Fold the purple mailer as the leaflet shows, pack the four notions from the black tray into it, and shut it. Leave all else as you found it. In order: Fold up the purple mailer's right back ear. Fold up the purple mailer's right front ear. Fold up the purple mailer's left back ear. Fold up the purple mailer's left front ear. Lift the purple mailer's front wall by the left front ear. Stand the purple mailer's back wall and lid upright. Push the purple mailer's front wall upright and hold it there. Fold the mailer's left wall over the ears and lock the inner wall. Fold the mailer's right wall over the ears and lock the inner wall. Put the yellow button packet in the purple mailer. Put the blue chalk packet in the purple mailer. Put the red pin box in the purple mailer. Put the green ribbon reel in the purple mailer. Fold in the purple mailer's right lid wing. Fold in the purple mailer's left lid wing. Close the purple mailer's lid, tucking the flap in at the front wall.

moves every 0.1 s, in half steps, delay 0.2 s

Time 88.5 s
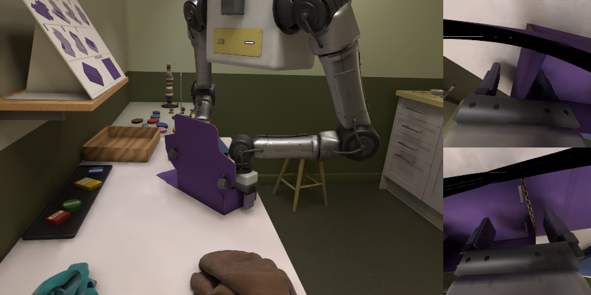C519 R482615508495600496431500572090e483558591 L519624471503600496430505572068e597563461

R479466522501500499500 L485500513492500491500
R467488535501500499460 L485502516491500490500
R455502549503500497460 L485502516489500491500
R448508558503500497460e446456544 L488502514490500492500
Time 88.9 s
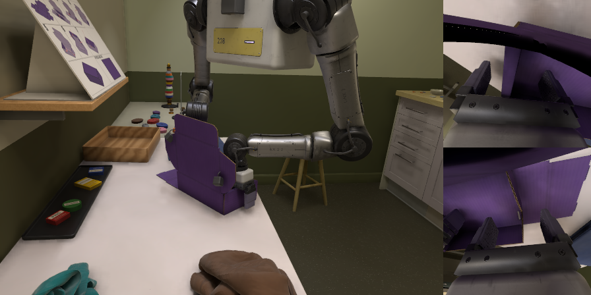C519 R477607513496600497431500572071e479553596 L516624473509599491431513571090e591565463

R443512560503500497460 L493502507493500493500
R443516560503500497460 L496504504496500496500
R445530561503500497460 L497508503
R445544561503500497465 L499512501499500499500
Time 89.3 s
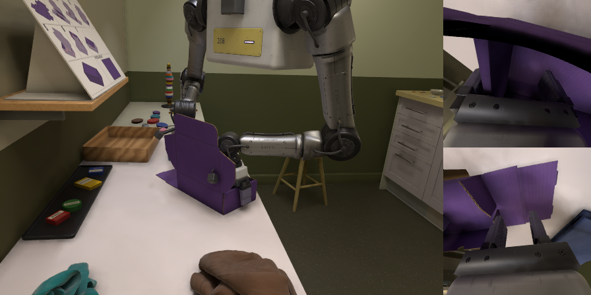C519 R466609525498600499431500572035e468543605 L514624475514598486432520570089e587566466

R445558558 L500516500
R449566551 L500520500
R461554538 L500526500
R476532524 L500530500
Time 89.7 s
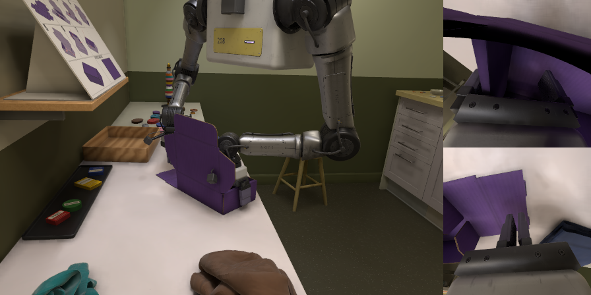C519 R455621538500600500431500572000e461536610 L514624475513598486432519570089e587566466

R485516513
R491506508
hold
hold
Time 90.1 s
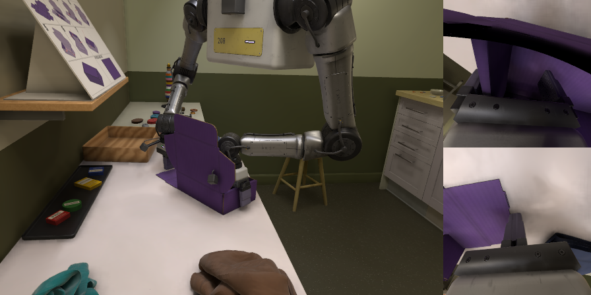C519 R452626540500600500431500572000e460536610 L514624475512599488431517571089e587566466

hold
hold
R494498505
R493496507
R493496507
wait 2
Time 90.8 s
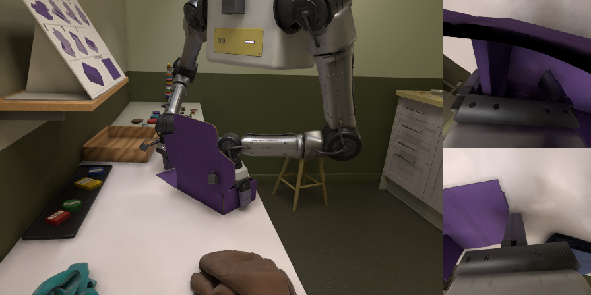C519 R451625541500600500431500572000e460535610 L514624475511599488431516571089e588566466

R494498505 L501524499
R491500508 L503520497
R493504507
R499510501
R502510496
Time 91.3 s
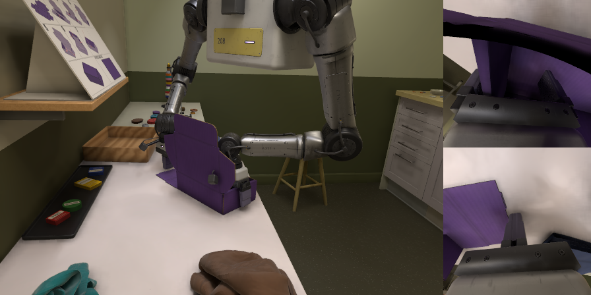C519 R450626542500600500431500572000e459535610 L514624475512599488431517571089e588566466

R502506496
R503502497
R506500495
R506500495
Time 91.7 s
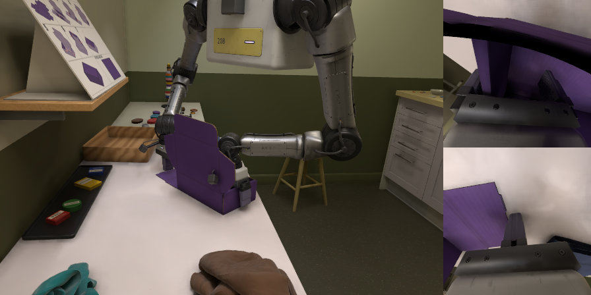C519 R451627541500600500431500572000e460537609 L514624475512599488431517571089e588566466

R503500494499500499500
R502494496496500498500
R502486496492500494500
R502478496488500490500
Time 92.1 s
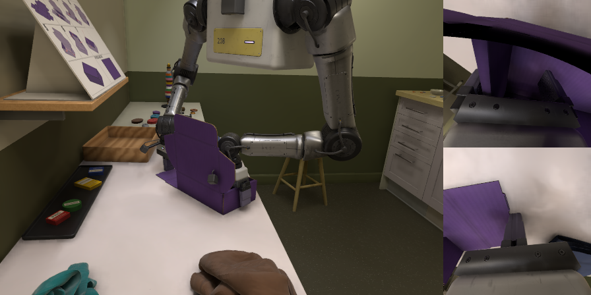C519 R452627540500600500431500572000e461537609 L514624475512599488431517571089e588566466

R503474494484500485500
R505472493481500482500
R508470490480500481500
R510470488478500479500
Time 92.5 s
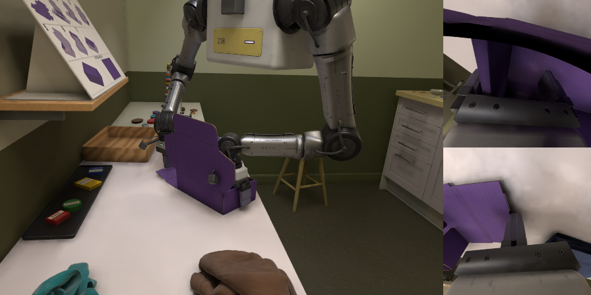C519 R452623540506600493431510572000e457533611 L514624475512599488431517571089e588566466

R515472484477500478500
R521474478472500472500
R525478474465500467500
R525488474462500464500
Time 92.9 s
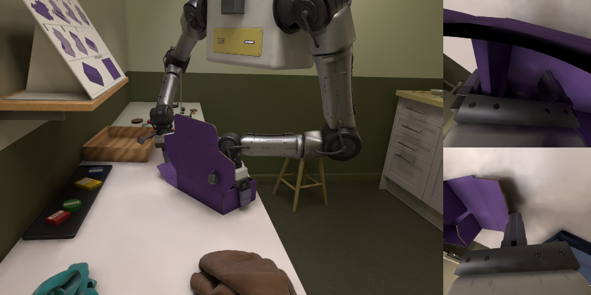C519 R454616538523594476435533568000e448523614 L514624475512599488431517571089e588566466

R524498476463500466500e495510491
R518516478471500475500e526536493
R518532481482500484500e539550489
R519540480492500491500
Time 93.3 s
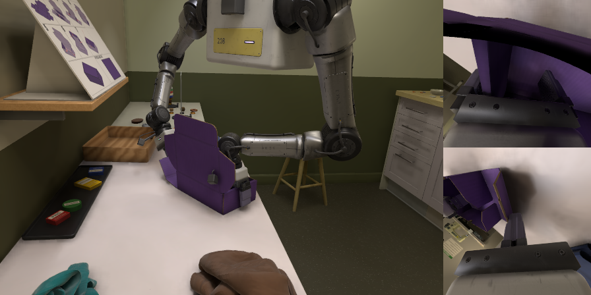C519 R459615533544577454447564555000e447524613 L514624475512599488431517571089e588566466

R519542480496500496500
R510532488
R503518494499500499540
R502498496499500499540
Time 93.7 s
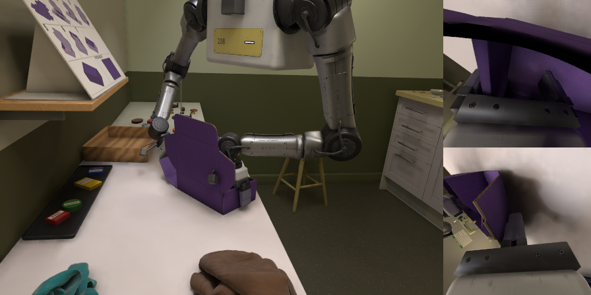C519 R462622529549571449451570551000e452532610 L514624475512599488431517571089e588566466

R503484494497500497540
R506474492496500498540
R509470489496500498540
R515470484497500497540
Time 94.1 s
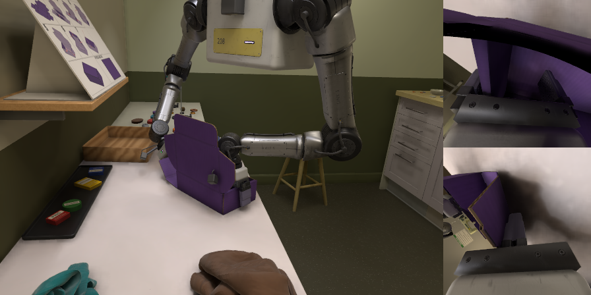C519 R463622528550569448452572550000e453532610 L514624475512599488431517571089e588566466

R521472478496500496540
R531476466497500497540
R533480468500500500537
R533478468505500506500
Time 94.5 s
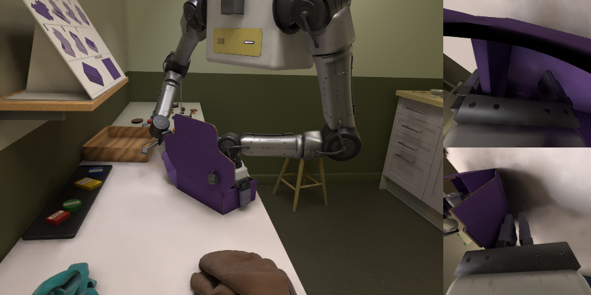C519 R466616525551567446454574548019e452531610 L514624475512599488431517571089e588566466

R534476466509500510500
R534476463511500512500
R537480461512500510500
R536488462515500513500
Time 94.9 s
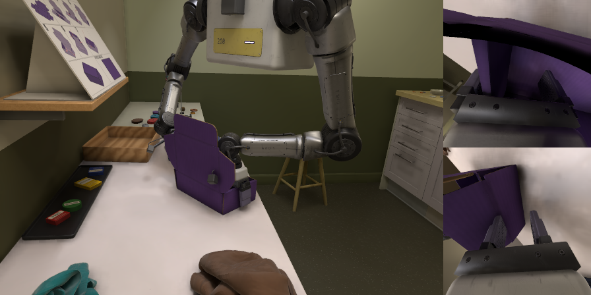C519 R474611518548572450450569552052e454534609 L514624475512599488431517571089e588566466

R533498465519500518500
R524516476530500530500
R509530489542502540500
R497534503546502545500
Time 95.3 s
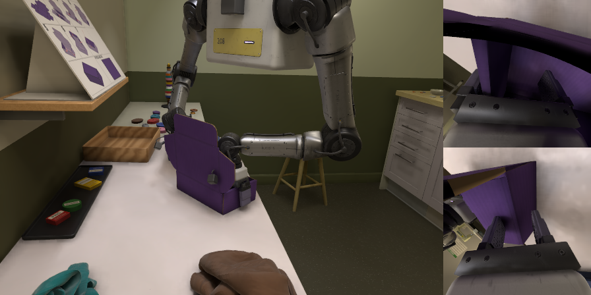C519 R480610510539583460442556560052e465544604 L514624475512599488431517571089e588566466

R491534508546502545460
R488536511545500543460
R488536511541500539460
R490530512533500530461
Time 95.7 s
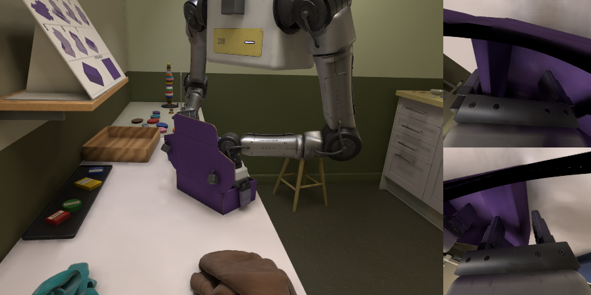C519 R480616510509599489432514572051e478555594 L514624475512599488431517571089e588566466

R491522511525500521500
R488518516516500512500
R485520519
R486520518511500506500
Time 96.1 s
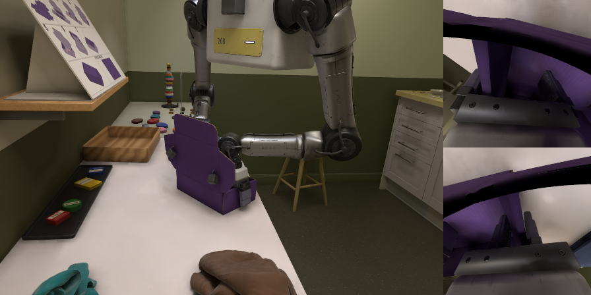C519 R480619510492600506431490572027e482559588 L514624475512599488431517571089e588566466

R500500500500500500500 L500500500500500500500
hold
R500502497 L497502500
hold
